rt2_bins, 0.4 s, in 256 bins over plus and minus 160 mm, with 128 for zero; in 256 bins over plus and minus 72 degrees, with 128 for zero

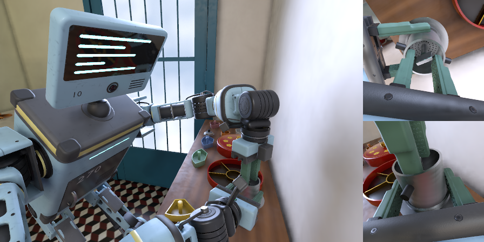R 629 81 110, 21 96 -18, 98 -21 -1, 59. L 630 81 152, 1 -1 -100, 47 88 0, 27. Base. Camera 669 -381 472, -45 83 -33, 88 47 -2

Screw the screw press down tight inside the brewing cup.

0 128 128 128 128 128 128 141 129 128 128 128 129 213 193 128 128 128
